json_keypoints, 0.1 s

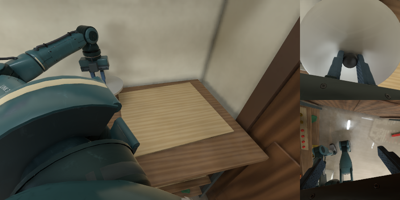R 338 -238 251, 0 0 -100, 1 -100 0, 110. L 187 643 135, -2 -4 -100, 92 -40 -1, 27. Base. Head 55 40. Camera 78 70 484, 43 63 -65, 82 -57 0
{"right": {"points": [338.1, -237.7, 370.8, 337.5, -173.3, 250.5, 338.5, -303.3, 251.0]}, "left": {"points": [189.7, 647.8, 255.1, 208.2, 633.6, 135.1, 165.4, 652.4, 135.4]}, "base": [0.0, 0.0, 0.000], "head": [0.967, 0.704]}

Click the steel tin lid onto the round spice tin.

{"right": {"points": [338.1, -238.0, 371.2, 337.4, -173.5, 250.9, 338.4, -303.5, 251.5]}, "left": {"points": [148.5, 668.6, 256.6, 154.1, 659.0, 136.7, 135.7, 667.1, 136.9]}, "base": [-0.2, 0.0, 0.000]}
